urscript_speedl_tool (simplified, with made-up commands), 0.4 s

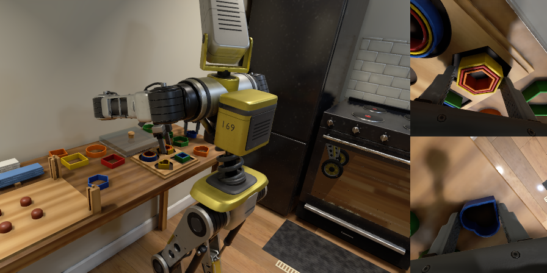R -20 564 1369, -4 100 9, 93 0 37, 55. L -125 553 1131, 27 96 -4, 15 0 99, 68. Base. Camera 588, 4 39 92, 100 -10 0

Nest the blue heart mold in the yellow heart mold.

right: speedl(in_tool([0.001, 0.000, -0.012, 0.00, 0.00, 0.00]), a=5)
right: rq_move(143)
left: speedl(in_tool([-0.004, 0.000, -0.012, 0.00, 0.00, 0.00]), a=5)
left: rq_move(85)
set_base([0.000, 0.000, 0.000])
